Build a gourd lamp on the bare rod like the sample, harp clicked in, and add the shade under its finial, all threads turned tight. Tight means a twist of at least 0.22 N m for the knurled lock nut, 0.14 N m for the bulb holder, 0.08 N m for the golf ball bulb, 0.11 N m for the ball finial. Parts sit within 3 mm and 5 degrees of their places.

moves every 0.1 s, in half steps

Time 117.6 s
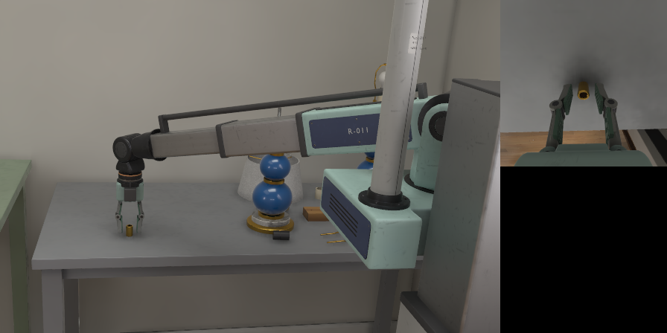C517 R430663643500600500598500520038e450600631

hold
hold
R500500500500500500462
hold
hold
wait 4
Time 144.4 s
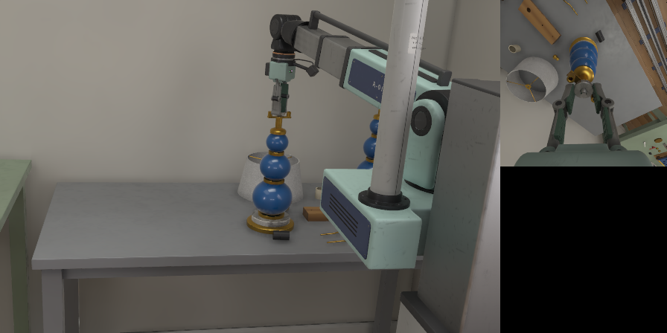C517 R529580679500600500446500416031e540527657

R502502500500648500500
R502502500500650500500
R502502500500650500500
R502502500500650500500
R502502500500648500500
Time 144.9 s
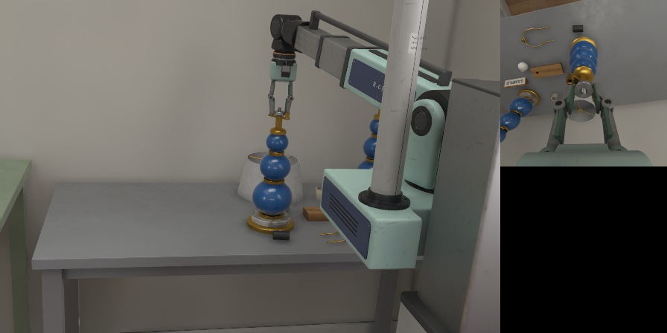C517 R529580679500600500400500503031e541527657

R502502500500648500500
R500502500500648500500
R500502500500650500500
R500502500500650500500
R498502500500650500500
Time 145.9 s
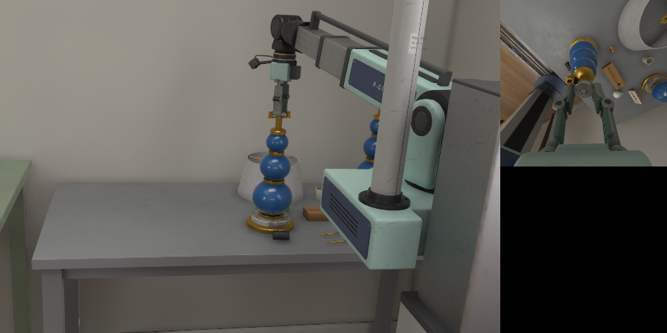C517 R529580679500600500550500586031e541528657

R498502502500604500500
hold
R498502504500524500500
hold
hold
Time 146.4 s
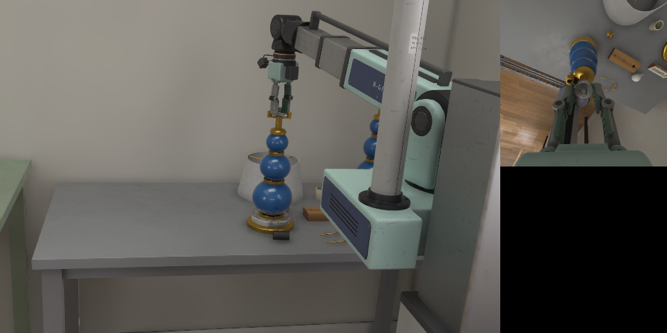C517 R529580679500600500577500564031e541528657

hold
R500502504500502500510
R500502504500500500507
hold
R500502502500500500500
hold
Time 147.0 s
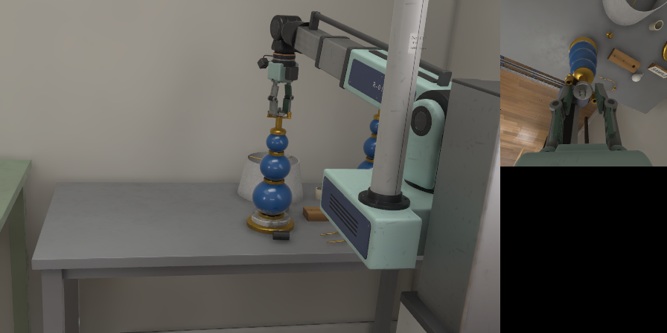C517 R529581679500600500577500564038e541528657

hold
R498500500500476500500
R498498500500430500500
R500498500500390500500
R500500500500364500500
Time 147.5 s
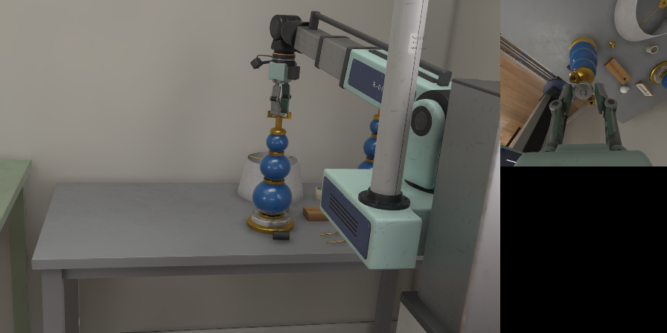C517 R529580679500600500547500588038e540528657

R500500500500356500500
R500500500500352500500
R500500500500350500500
R500500500500350500500
R500500500500350500500
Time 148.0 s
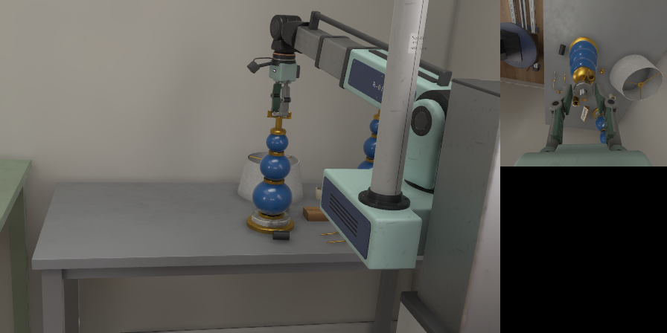C517 R529580679500600500448500585038e540528657

R500500500498350500500
R500500500498350500500
R500500502500350500500
R500500500500352500500
R500500500500352500500
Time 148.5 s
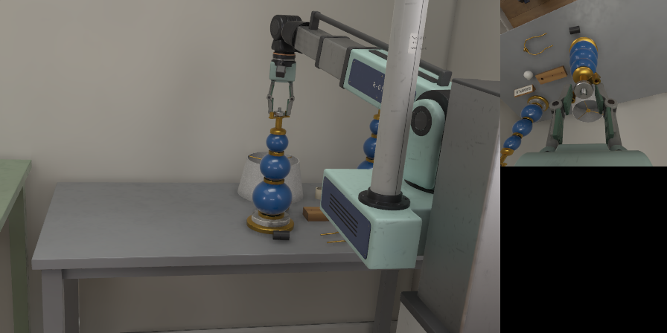C517 R529580679500600500400500498038e541528657

R500500500500350500500
R500500500500350500500
R500500500500350500500
R500500500500350500500
R500500500500350500500
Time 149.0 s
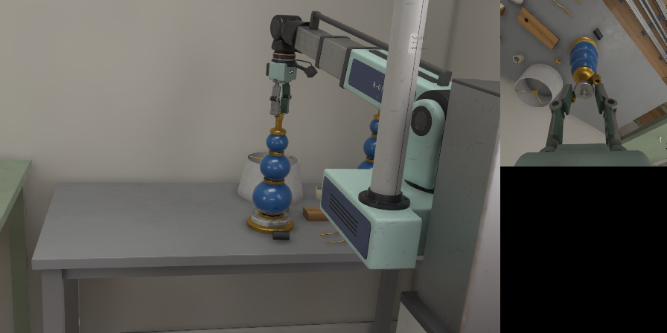C517 R529580679500600500452500412038e541528657

R500500500500350500500
R500500500500350500500
R500500500500352498500
R500500500500352498500
R500500500500350500500
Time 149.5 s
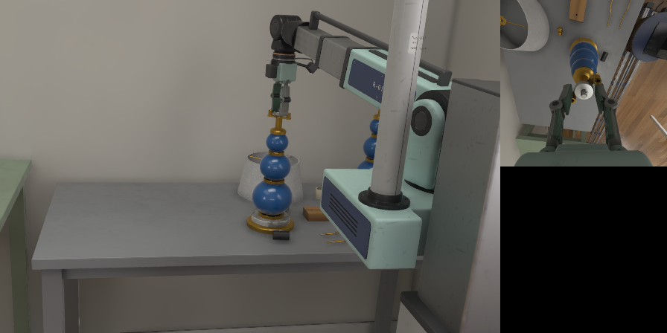C517 R529580679501600500552500414038e540528657

R500500500500350500500
R500500500500350500500
R500500500500376500500
R500500500500420500500
R500500500500462500462
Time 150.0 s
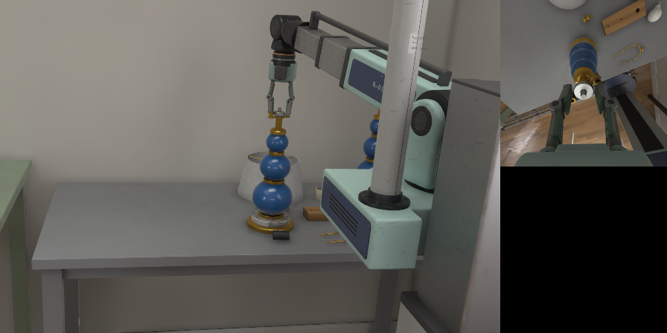C517 R529580679500600500598500482038e540528657

hold
hold
hold
hold
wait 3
R500500500500546500500
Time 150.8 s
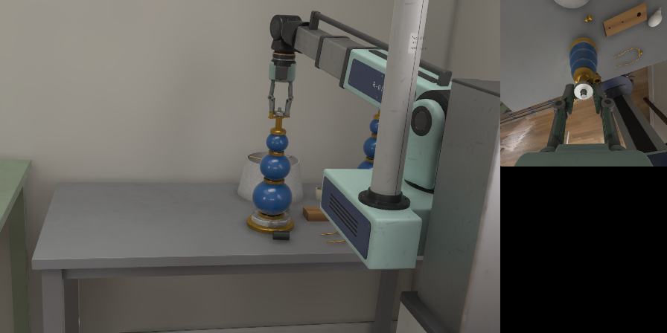C517 R529580679500600500599500485031e540528657

R500500500500592500500
R500502500500630500500
R500502500500644500500
R500502500500648500500
R500502500500648500500
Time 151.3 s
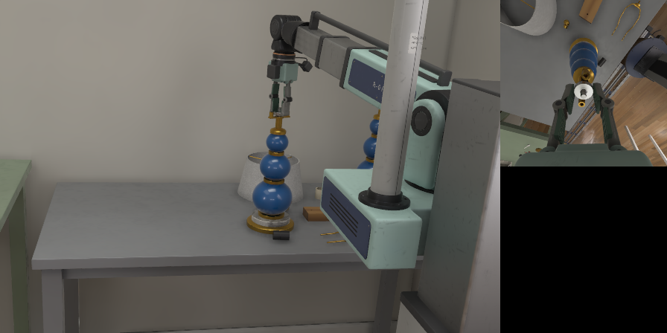C517 R529580679500600500558500419031e540528657

R500502500500650500500
R500502502500650500500
R500502502500650500500
R500502502502650500500
R500502502502650500500
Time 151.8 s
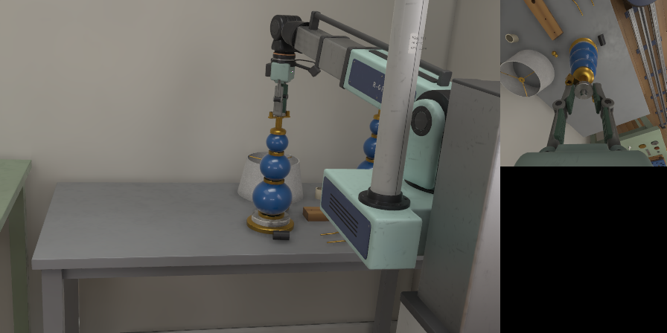C517 R529580679500600500459500409031e540528657

R500502502502650500500
R500502502502650500500
R500502502500650500500
R500502502500650500500
R500502502500650500500
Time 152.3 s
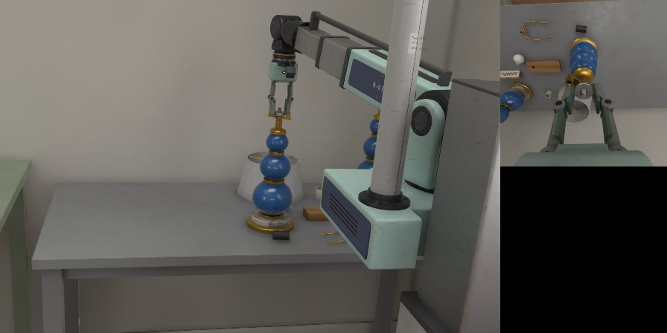C517 R529581679500600500400500490031e541528657

R500502502500650498500
R500502502500650498500
R500502502500650498500
R502502502500650498500
R502502502500650498500
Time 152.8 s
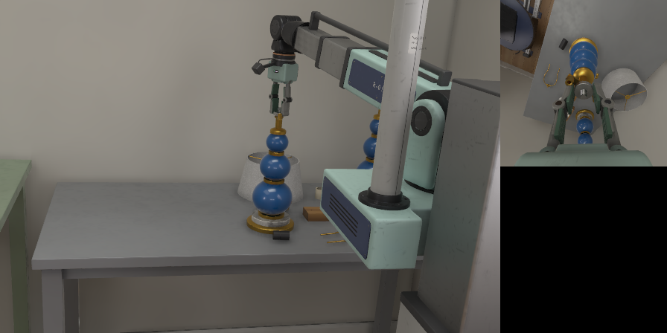C517 R529581679500600500442500581031e540528657

R502502502500650500500
R502502502500650500500
R502502502500650500500
R502502502500650498500
R502502502500642498500
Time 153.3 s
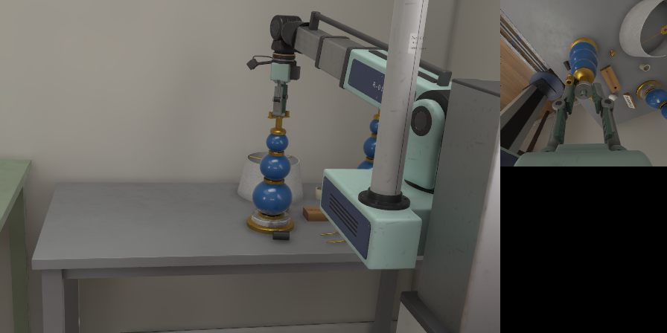C517 R529581679500600500541500591031e540528657

R502500500500602500500
R502500500500558500500
hold
hold
hold
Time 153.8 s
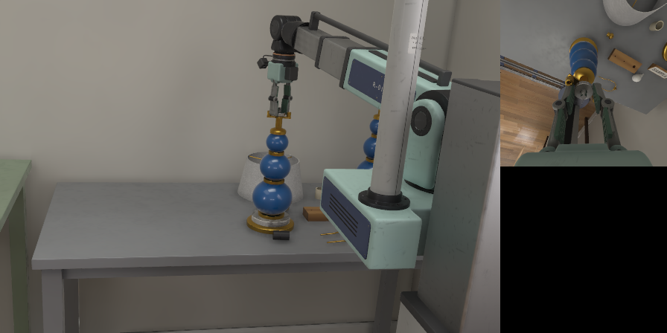C517 R529581679500600500577500564031e540528657

hold
R502500500500500500510
R502500500500500500507
hold
hold
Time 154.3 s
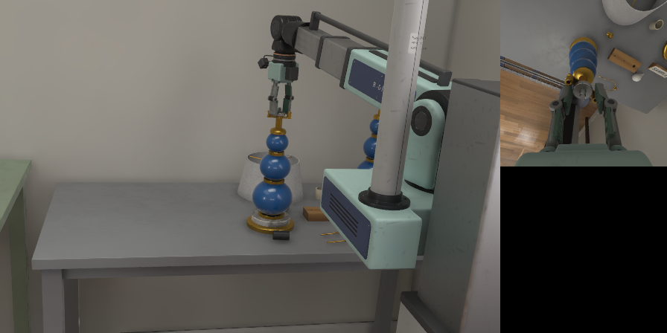C517 R529581679500600500578500563038e541528657

R498500500500474500500
R498500500500430500500
R500500500500388500500
R500500500500364500500
R500500500500354500500
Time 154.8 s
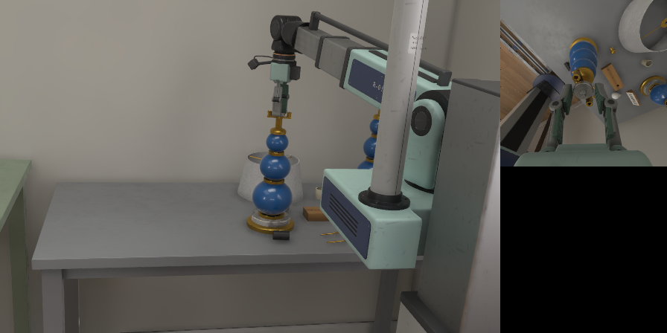C517 R529581679500600500528500596038e541528657

R500500500500352500500
R500500500500352500500
R500500500500350500500
R500500500500350500500
R500500500500350500500
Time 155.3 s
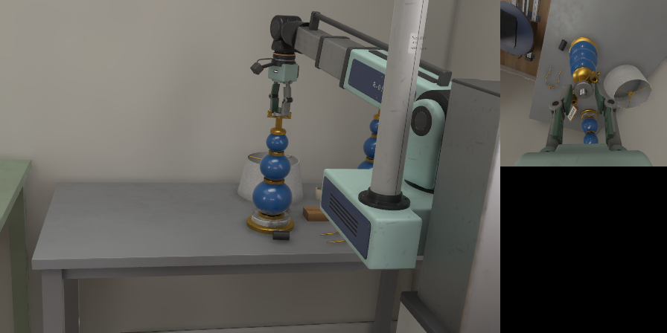C517 R529581679500600500431500573038e541528657

R500500500500350500500
R500500500500350500500
R500500500500350500500
R500500500500352500500
R500500500500352498500
